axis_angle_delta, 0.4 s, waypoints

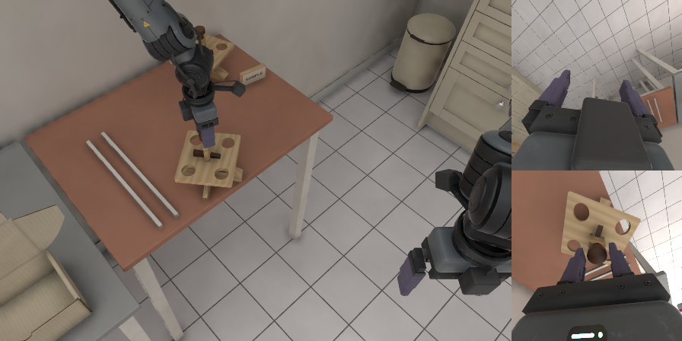R 13 -416 165, 0 0 -100, 93 38 0, 44. L 463 -32 363, 0 0 -100, 0 -100 0, 94. Base. Camera 687 -293 935, -59 0 -81, 0 100 0

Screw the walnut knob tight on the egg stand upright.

right position: 0.0 0.0 0.0; rotation: 0.00 0.00 1.00 10.3; gripper: 4.4
base: 0.0 0.0 0.0
